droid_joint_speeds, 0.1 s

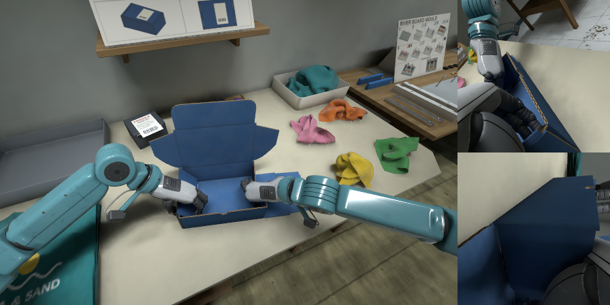R joints 55 45 -78 113 30 -29 -32, 493 -74 821, 72 9 -69, -12 99 0, 0, tips 16 38 124, 22 50 125, 2 49 124. L joints 38 38 -41 117 69 -77 -31, 399 112 843, 0 0 -100, -13 99 0, 38, tips 15 -22 124, 21 -75 126, 4 -76 125. Torso joints 274. Base. Head 0 47. Camera 160 0 1329, 68 0 -73, 0 -100 0

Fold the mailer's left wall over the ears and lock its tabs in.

[0.00, 0.00, 0.00, 0.00, 0.00, 0.00, 0.00, 1.00, 0.000, 0.000, 0.000, 0.000, 0.000, 0.000, 0.000, 0.000, 0.000, -0.01, 0.02, 0.01, -0.09, 0.08, 0.00, -0.07, 0.64, 0.001, -0.019, -0.005, 0.000, 0.019, 0.000, 0.000, 0.000, 0.000, 0.000, 0.000, 0.000, 0.00, 0.00, 0.00]
